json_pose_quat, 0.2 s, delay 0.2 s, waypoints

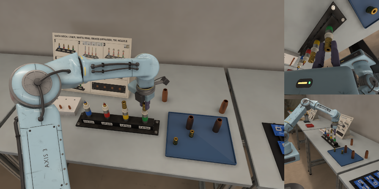R 564 -144 147, 0 0 -100, -64 -77 0, 17. Base. Camera 48 -173 717, 71 6 -70, 6 -100 -3
{"arm": {"position": [0.564, -0.144, 0.147], "rotation": [0.002, 0.941, -0.338, 0.000], "gripper": 0.017}, "base": [0.000, 0.000, 0.000]}

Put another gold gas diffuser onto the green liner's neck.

{"arm": {"position": [0.563, -0.144, 0.147], "rotation": [0.002, 0.939, -0.344, 0.000], "gripper": 0.032}, "base": [0.000, 0.000, -0.001]}
